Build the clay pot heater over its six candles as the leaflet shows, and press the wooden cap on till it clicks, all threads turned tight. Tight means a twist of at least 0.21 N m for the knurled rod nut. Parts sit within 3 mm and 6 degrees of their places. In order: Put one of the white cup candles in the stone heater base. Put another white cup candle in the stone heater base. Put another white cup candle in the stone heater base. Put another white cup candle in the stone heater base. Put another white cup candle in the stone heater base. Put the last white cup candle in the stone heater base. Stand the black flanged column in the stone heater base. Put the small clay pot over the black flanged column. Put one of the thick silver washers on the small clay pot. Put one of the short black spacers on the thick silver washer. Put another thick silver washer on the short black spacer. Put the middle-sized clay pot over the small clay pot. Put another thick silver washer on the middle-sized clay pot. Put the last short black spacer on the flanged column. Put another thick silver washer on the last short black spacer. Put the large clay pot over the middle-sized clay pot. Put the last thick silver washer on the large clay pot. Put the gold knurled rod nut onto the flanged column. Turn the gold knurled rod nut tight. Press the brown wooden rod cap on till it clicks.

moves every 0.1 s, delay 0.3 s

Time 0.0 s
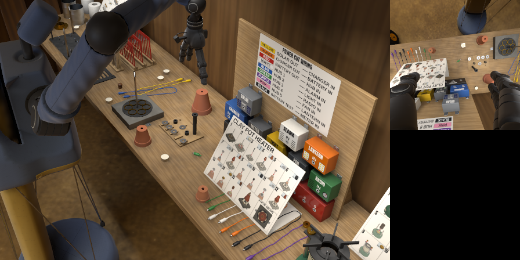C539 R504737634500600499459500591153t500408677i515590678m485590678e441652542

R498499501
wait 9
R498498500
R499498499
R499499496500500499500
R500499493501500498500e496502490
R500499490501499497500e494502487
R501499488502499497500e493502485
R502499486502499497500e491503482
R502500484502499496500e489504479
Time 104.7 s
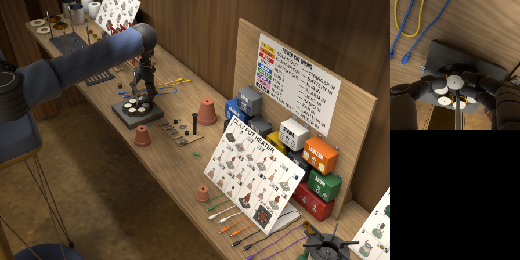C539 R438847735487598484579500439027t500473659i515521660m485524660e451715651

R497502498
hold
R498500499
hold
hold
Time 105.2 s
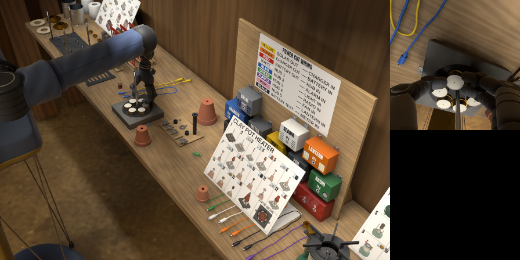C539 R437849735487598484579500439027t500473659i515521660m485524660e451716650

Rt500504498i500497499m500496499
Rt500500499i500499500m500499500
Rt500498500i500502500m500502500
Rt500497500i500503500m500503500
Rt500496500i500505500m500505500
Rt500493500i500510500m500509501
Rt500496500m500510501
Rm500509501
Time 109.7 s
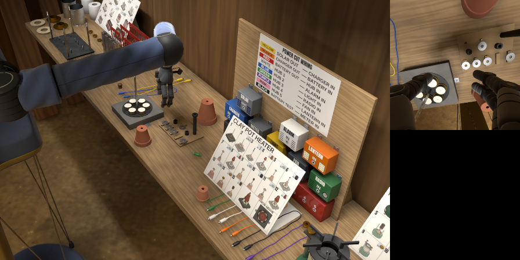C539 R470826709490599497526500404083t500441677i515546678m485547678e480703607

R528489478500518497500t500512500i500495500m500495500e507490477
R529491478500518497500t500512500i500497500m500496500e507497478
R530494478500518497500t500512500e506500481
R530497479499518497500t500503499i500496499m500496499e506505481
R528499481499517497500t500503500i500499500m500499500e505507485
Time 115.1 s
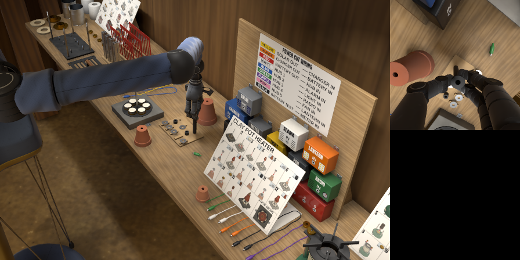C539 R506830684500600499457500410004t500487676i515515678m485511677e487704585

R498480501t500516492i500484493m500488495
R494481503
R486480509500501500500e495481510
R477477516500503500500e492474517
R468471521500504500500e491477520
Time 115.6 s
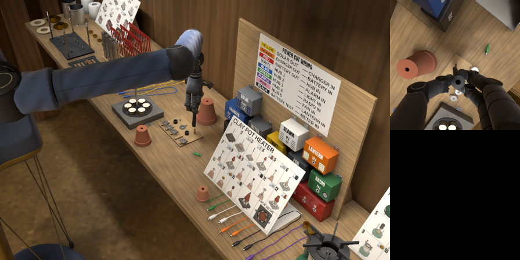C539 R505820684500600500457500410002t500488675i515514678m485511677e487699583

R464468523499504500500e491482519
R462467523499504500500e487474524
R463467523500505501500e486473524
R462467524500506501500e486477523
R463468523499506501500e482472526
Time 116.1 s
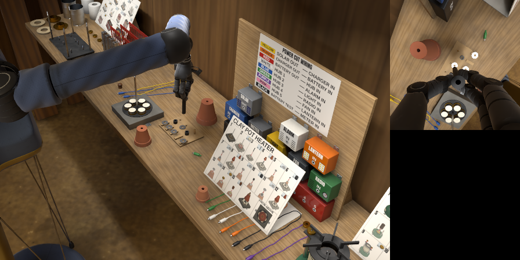C539 R490806695501600500451500413002t500488675i515514678m485511677e482684593

R462467524499506500500e481473526
R461468524500507500500e484481523
R461469523500508501500e482479523
R462468523500508501500e478473524
R462468523499509501500e479479524
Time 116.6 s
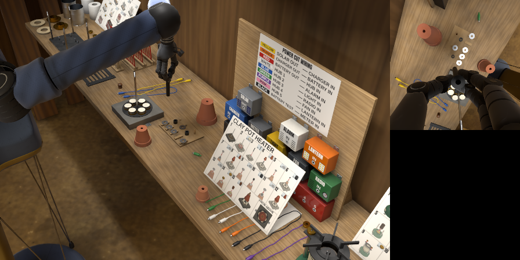C539 R470789708500600499441500419002t500488675i515514678m485511677e473670604

R461469523499509501500e477479524
R460470523500510500500e474476524
R459472523500510500500e476482523
R459476521500510501500e481492522
R463483518500510501500e482492520
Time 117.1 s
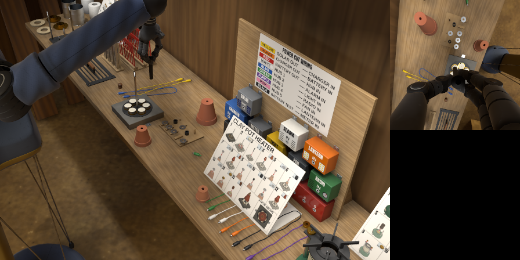C539 R450773720499600499428499431002t500488675i515514678m485511677e460655617

R468491514500508501500e480487517
R475497508500505501500e486493513
R482501503
R490501501500501500500
Rt500515493i500483493m500489496
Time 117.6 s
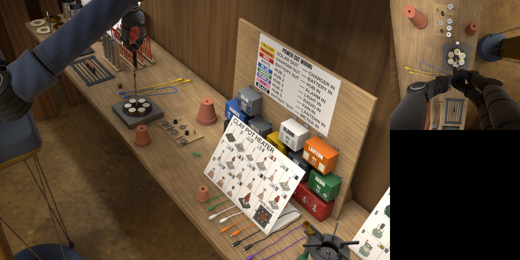C539 R432766729498600498418498443002t500488675i515514678m485511677e450648625

R497499500
hold
hold
hold
R505502495497500501500
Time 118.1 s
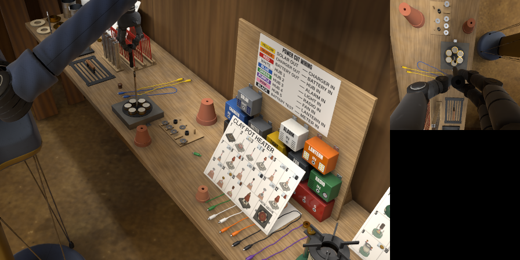C539 R430766729498600498418497443002t500488675i515514678m485511677e450649626

R510505491494500502500
R508506493495500501500
R502505498
R498505500
R498505500
R498503500
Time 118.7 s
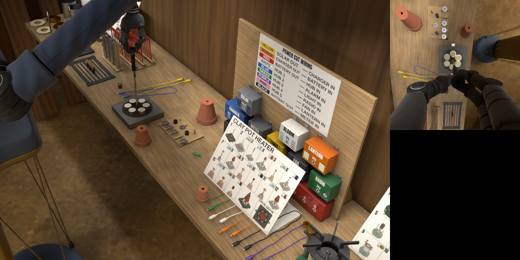C539 R433769726496600492418493444002t500488675i515514678m485510677e450650628

hold
R499503500
hold
hold
R498500500
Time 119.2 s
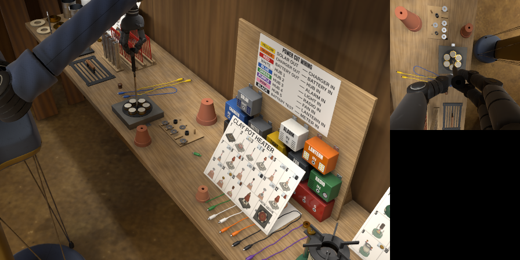C539 R433770726496600492418493444002t500488675i515514678m485510677e450651628

R498496500
R498494500
R498492500
hold
R498496500
hold
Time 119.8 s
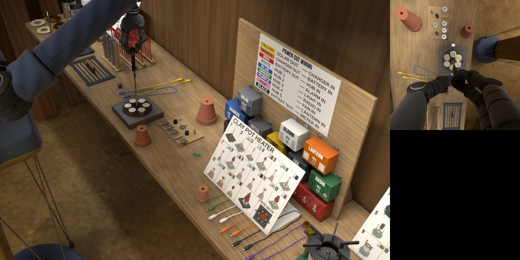C539 R433769726496600492418493444002t500488675i515514678m485510677e449650628

R498498500
R498499500
R498500500
R498501500499500499500
R498502500
R498503501
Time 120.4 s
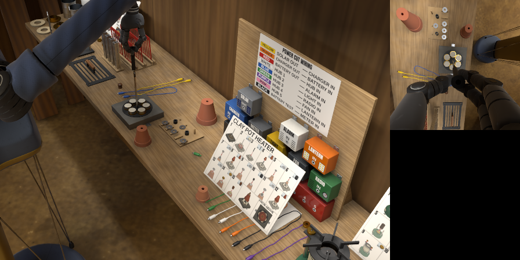C539 R433768726496600492418493444002t500488675i515514678m485510677e449650628

R499504500i500482492m500490496
R499505500
R498503500
R498503500
hold
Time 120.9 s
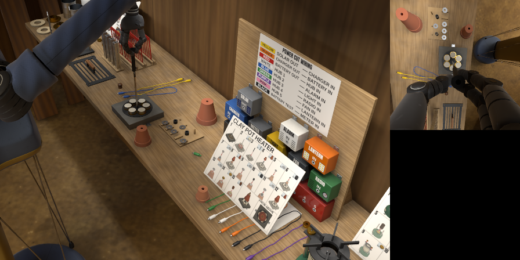C539 R433770726497600492418493444002t500488675i515514678m485510677e449651629

hold
R498500500
R498496500
R498494500
R498492500
hold
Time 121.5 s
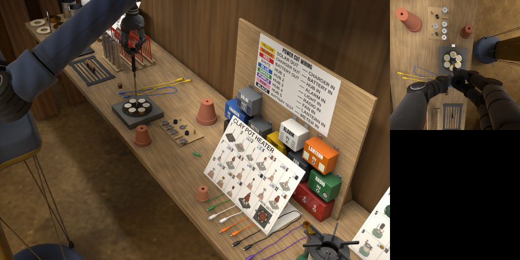C539 R433770726497600492418493444002t500488675i515514678m485510677e449651629

R498496500
hold
hold
R499500499
R499502498500500499500
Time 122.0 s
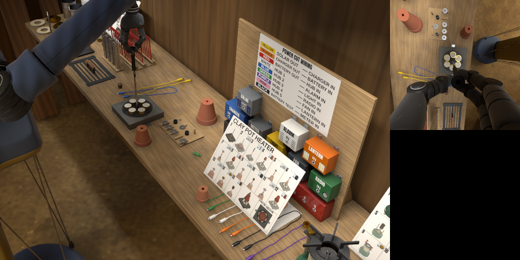C539 R433768726497600492418493444002t500488675i515514678m485510677e449650628

R499502498
R498502500
R498504500e498502505
R498506500e498503505
Re500504504
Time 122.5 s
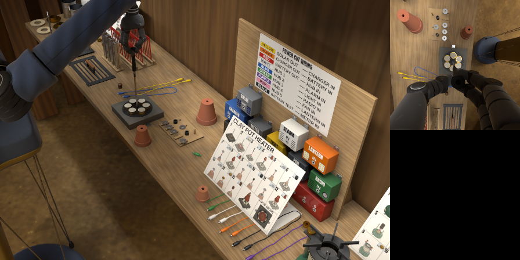C539 R433769725498600492418494444002t500488675i515514678m485510677e449650628

R498500500
hold
hold
R498507500
R498517500
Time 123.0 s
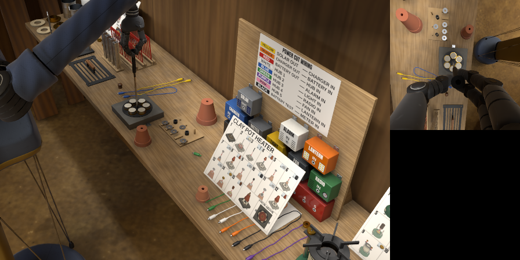C539 R433771725498600492418494444002t500488675i515514678m485510677e449650629

R498530500
R499538501
R499542501
R498541501
R498541499e504526511
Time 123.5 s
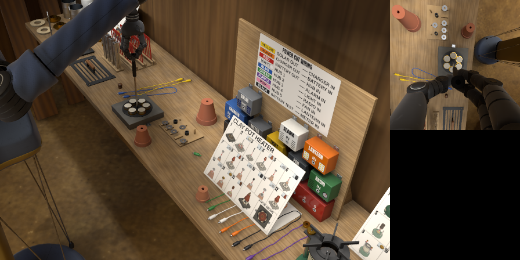C539 R433781725498600491418493444002t500488675i515514678m485510677e452658631

R498542499
R498542500
R499542500
R499542500
R499539500
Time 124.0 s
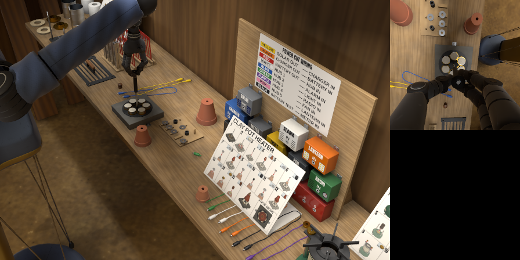C539 R433805725498600491418493444002t500488675i515514678m485510677e455673636

R499525500
R499510500
R499502500
Re498501503
R499498500
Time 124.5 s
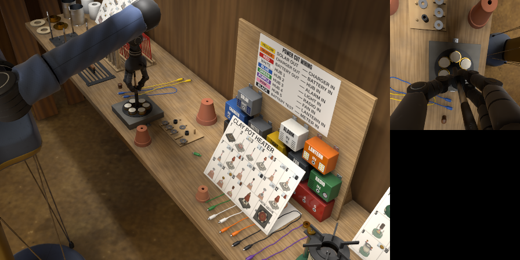C539 R433824726498600491418493444002t500488675i515514678m485510677e456684640

hold
Rt500514494i500487494m500491496
Rt500501501i500494498m500502501
Rt500473509i500516505m500526507
Rt500444508i500551507m500560507
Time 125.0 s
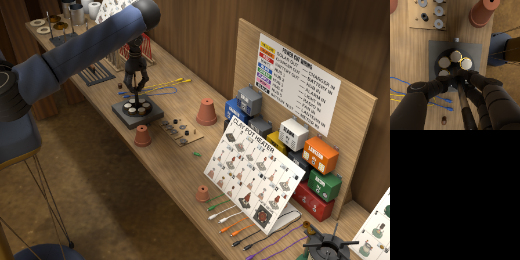C539 R433824726498600492418494444002t500488675i515514678m485510677e456684640

R498498500t500430500i500567501m500569500
Rt500452495i500546498m500543497
Rt500473493i500528494m500527493
Rt500487495i500517495m500514495
hold
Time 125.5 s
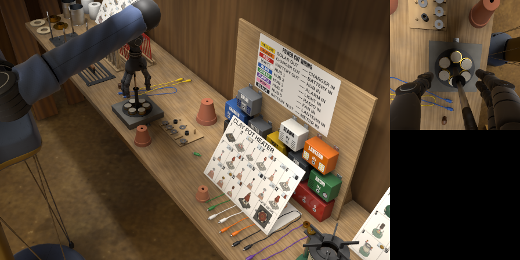C539 R433824725498600492418494444132t500421681i515574683m485576683e456684640

R499498500t500500498i500501498m500500498
R499493500t500511499i500490499m500489499
R499488499t500513500i500489500m500488500
R502490493t500512500i500489500m500489500
R507494486t500508500i500489500m500488500
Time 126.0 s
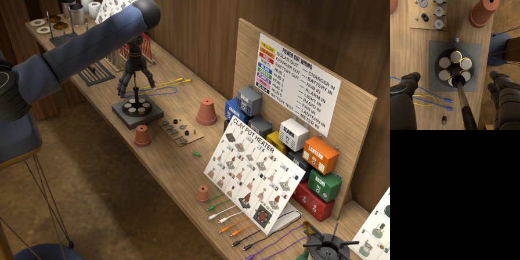C539 R433823725498600492418494444148t500414677i515584679m485584678e456683639

R513496477t500506500i500489500m500488500
R518496469t500505500i500489500m500488500
R523496461501500500500t500506500i500489500m500488500e521492466
R524497456t500507500i500489500m500488500
R525498453t500508500i500489500m500488500
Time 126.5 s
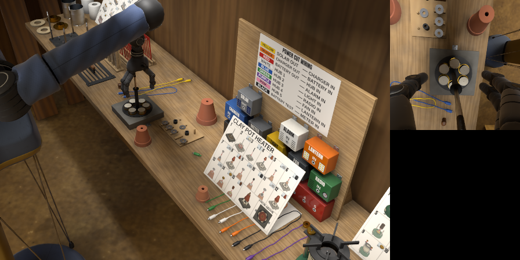C539 R439820716498600492418494444115t500428677i515566678m485565678e462680630

R525501453500500500500t500509500i500489500m500488499
R524503455500499500500t500509499i500489497m500488493e519497460
R524503455500499499500t500509500i500488492m500488488e517497460
R525504454500500499500t500509500i500488487m500494493e517499458
R524505454t500510499i500495492m500496493e517501455
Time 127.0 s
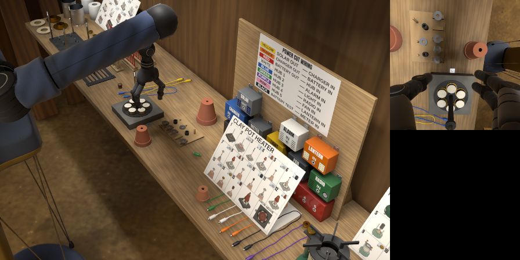C539 R453820691498600494418495443085t500440677i515549678m485546676e474676607

R524505454500500500500t500512492i500497494e519512451
R524506455500500500500t500512487e520520447
R525507455500500500500t500506497i500497498m500498499
R525507454t500505503i500495498m500495498e514518447
R523507454501500500500t500499501i500501500m500501500e512523445
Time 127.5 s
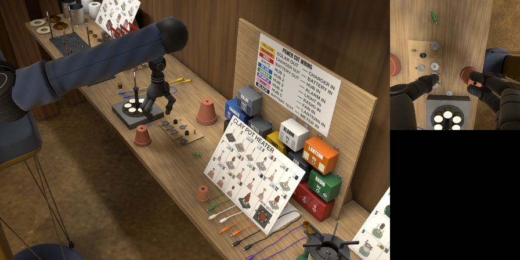C539 R467824667499600495418496443057t500458670i515538665m485537665e484679581

R523507455t500502495i500501500m500501500e508516448
R525507455500500499500t500504495i500498500m500498500e505513451
R525507455500500499500t500499497i500501500m500501500e504522448
R524508455t500499497e502522447
R524508454
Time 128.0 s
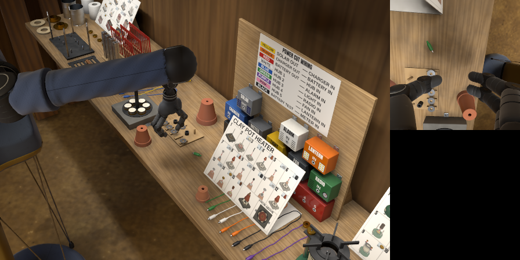C539 R481828642499600497418497443051t500462666i515536664m485536664e489687552

R525507455501500499500
R524507455e495523449
R524507454e493523449
R525508454e491514455
R525507455e490509460
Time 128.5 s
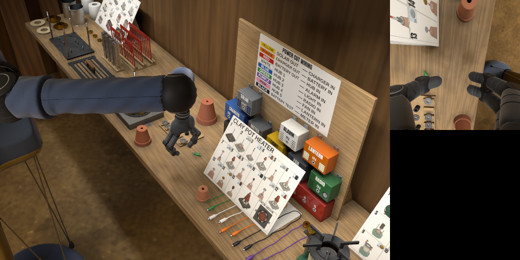C539 R495833617499600498418498442053t500461663i515537664m485537664e488696524

R524506457501500499500e488515458
R523507457e487520458
R522507458
R519504466
R514504473500500500500
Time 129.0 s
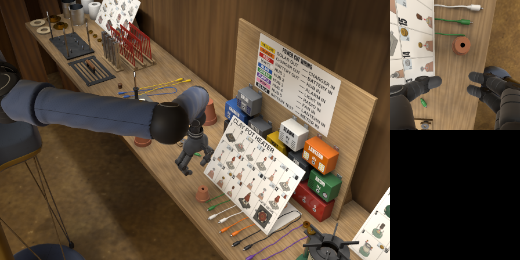C539 R509838593500600499418499442053t500461663i515537664m485537664e482704500

R508502483
R505500489
R502499495500500499500
hold
hold
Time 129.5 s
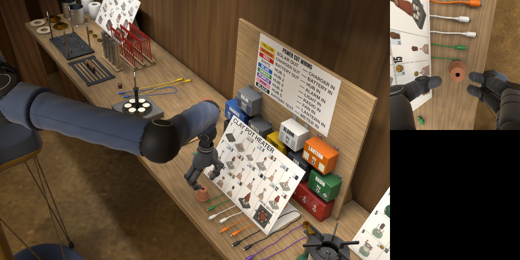C539 R516840580499600500418499442053t500461663i515537664m485537664e478707491

hold
R495507502
R492516503
R494518502
R498514500
R498511500e502505504
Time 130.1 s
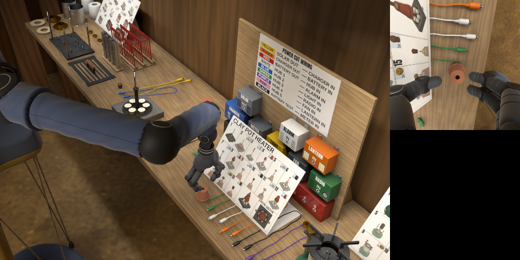C539 R515843579500600500418500442053t500461663i515537664m485537664e478709491

R498507500e502503505
R498502501
hold
hold
hold
